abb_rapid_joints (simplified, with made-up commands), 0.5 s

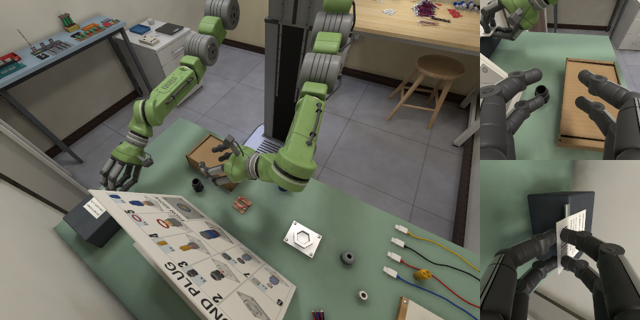R joints -6 28 31 30 -1 -36 21, 840 -136 79, 85 0 -53, 53 0 85, 0, tips 18 -8 146, 18 8 147, -18 8 146, -18 -8 147. L joints 13 29 39 25 106 -125 41, 636 99 141, 3 -88 -47, -100 -4 0, 40, tips 18 28 147, 18 -28 147, -18 -28 146, -18 28 146. Torso joints 657. Base. Camera 876 396 626, -46 -39 -80, -55 83 -8
T_ROB_R: MoveAbsJ [-6.3,27.7,31.0,30.1,-1.0,-35.6,21.4], v10, fine, tool0;
T_ROB_R: g_MoveTo 0.0;
T_ROB_R: Set_thumb [18.1,-7.8,146.3];
T_ROB_R: Set_index [18.4,7.8,146.6];
T_ROB_R: Set_middle [-18.4,7.8,146.2];
T_ROB_R: Set_ring [-18.4,-7.9,146.7];
T_ROB_L: MoveAbsJ [12.7,28.6,38.9,25.0,105.9,-124.9,40.9], v10, fine, tool0;
T_ROB_L: g_MoveTo 40.4;
T_ROB_L: Set_thumb [18.0,28.1,146.6];
T_ROB_L: Set_index [18.4,-28.3,146.6];
T_ROB_L: Set_middle [-18.4,-27.6,146.2];
T_ROB_L: Set_ring [-18.4,27.7,146.1];
Set_torso [657.0];
Set_base [0.0,0.0,0.0];

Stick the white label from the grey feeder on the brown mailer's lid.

T_ROB_R: MoveAbsJ [-7.0,9.8,44.7,41.9,2.5,-44.9,22.7], v150, fine, tool0;
T_ROB_R: g_MoveTo 2.4;
T_ROB_R: Set_thumb [16.9,-11.8,146.4];
T_ROB_R: Set_index [18.4,7.8,147.2];
T_ROB_R: Set_middle [-18.4,5.0,146.7];
T_ROB_R: Set_ring [-18.4,-10.8,147.1];
T_ROB_L: MoveAbsJ [12.7,28.7,38.8,25.0,105.9,-124.9,40.8], v10, fine, tool0;
T_ROB_L: g_MoveTo 41.3;
T_ROB_L: Set_thumb [18.1,28.3,146.6];
T_ROB_L: Set_index [18.4,-28.9,147.3];
T_ROB_L: Set_middle [-18.4,-27.8,146.3];
T_ROB_L: Set_ring [-18.4,28.0,146.1];
Set_base [-0.2,0.0,0.0];
